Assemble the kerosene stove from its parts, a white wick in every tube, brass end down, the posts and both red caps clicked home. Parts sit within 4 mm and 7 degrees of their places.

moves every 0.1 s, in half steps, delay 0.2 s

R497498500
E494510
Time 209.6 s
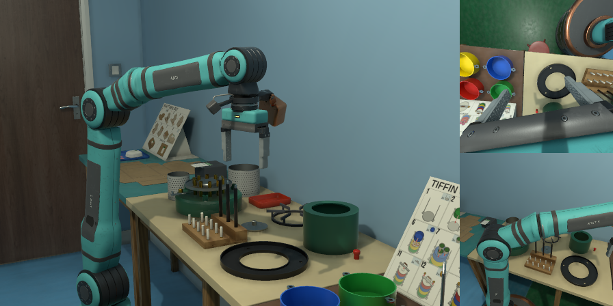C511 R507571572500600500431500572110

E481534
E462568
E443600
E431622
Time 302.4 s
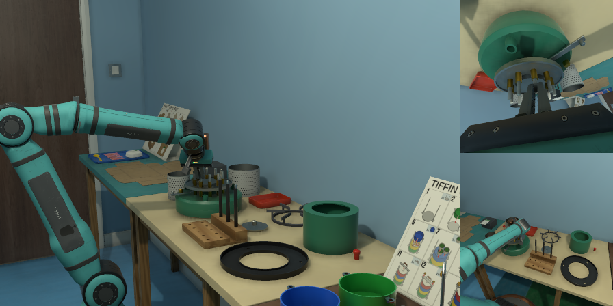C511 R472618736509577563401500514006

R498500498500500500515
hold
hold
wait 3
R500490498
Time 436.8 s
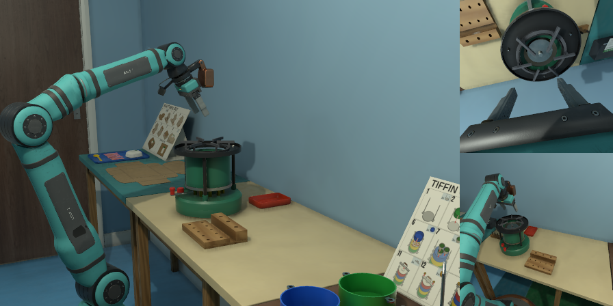C511 R473561737543588521457500590081

hold
hold
hold
hold
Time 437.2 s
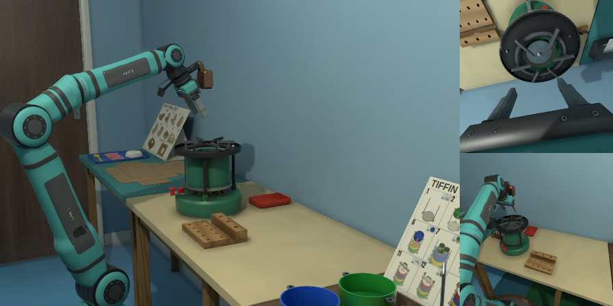C511 R473562738543588521457500590081

hold
hold
hold
hold
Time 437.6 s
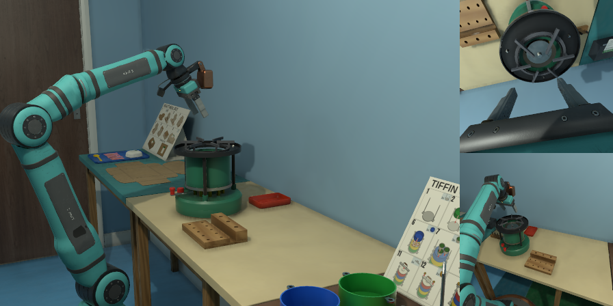C511 R473562738543588521457500590081

hold
hold
hold
hold
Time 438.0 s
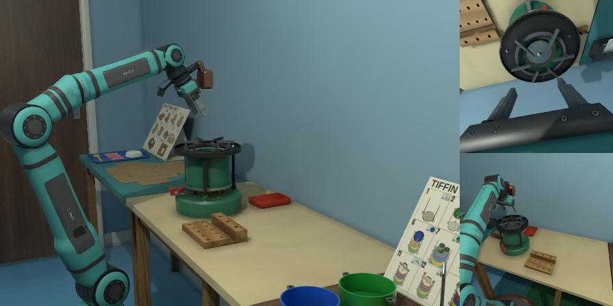C511 R473562738543588521457500590081

done
